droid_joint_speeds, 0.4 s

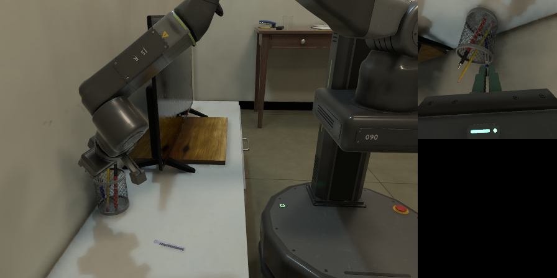R joints 69 77 49 122 -49 -94, 206 -699 136, -50 -50 -70, 83 -51 -22, 5. Torso joints 266. Camera 823 -389 481, -92 -7 -39, -7 100 -1

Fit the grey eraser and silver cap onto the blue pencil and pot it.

[0.00, 0.01, -0.01, 0.00, 0.00, -0.01, 0.80, 0.000]
